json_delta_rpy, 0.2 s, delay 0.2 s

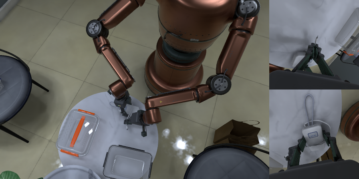R 627 -187 26, -2 20 -98, -100 -9 0, 67. L 714 -151 49, 4 -54 -84, 27 -80 53, 2. Camera 1071 22 1293, -42 -15 -90, -37 93 1

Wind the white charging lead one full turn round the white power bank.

{"right": {"grip": 0.60}, "left": {"grip": 0.00}}
